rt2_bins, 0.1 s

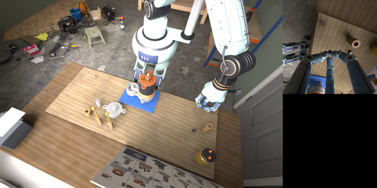R 376 382 902, 1 2 -100, 98 -21 0, 6, tips 0 -11 147, 10 6 147, -9 5 146. Base. Camera 782 206 1438, -54 -17 -82, -36 93 4

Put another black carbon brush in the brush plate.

0 130 113 137 128 128 134 255 128 128 128 128 128 128 128 128 128 128 128 128
